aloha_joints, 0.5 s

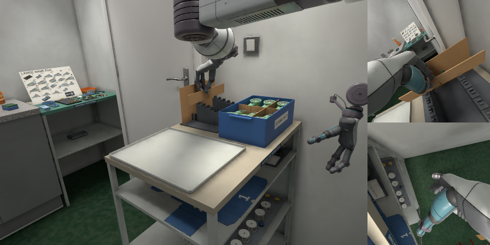R joints -17 13 -5 137 26 -97 142, 302 -120 789, 39 72 -57, -41 -42 -81, 119, tips 21 -14 152, 30 130 154, 6 130 155. L joints 97 18 -100 79 41 -71 89, 869 -24 990, 11 2 -99, -96 -24 -12, 0, tips 22 -50 152, 35 -67 154, 9 -67 154. Torso joints 540. Base. Camera -59 763 1237, 78 -53 -33, -58 -81 -7
[1.698, 0.312, -1.747, 1.373, 0.724, -1.234, 1.550, 0.00, 0.022, -0.050, 0.152, 0.035, -0.067, 0.154, 0.009, -0.067, 0.154, -0.299, 0.229, -0.094, 2.395, 0.457, -1.686, 2.476, 1.00, 0.021, -0.014, 0.152, 0.030, 0.130, 0.154, 0.006, 0.130, 0.155, 0.540, 0.000, 0.000, 0.000]

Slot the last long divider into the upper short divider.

[1.726, 0.378, -1.742, 1.611, 0.731, -1.364, 1.653, 0.00, 0.026, -0.081, 0.138, 0.030, -0.051, 0.147, 0.007, -0.052, 0.146, -0.300, 0.229, -0.094, 2.394, 0.457, -1.686, 2.476, 1.00, 0.021, -0.014, 0.152, 0.030, 0.130, 0.154, 0.006, 0.130, 0.155, 0.540, 0.000, 0.000, 0.000]
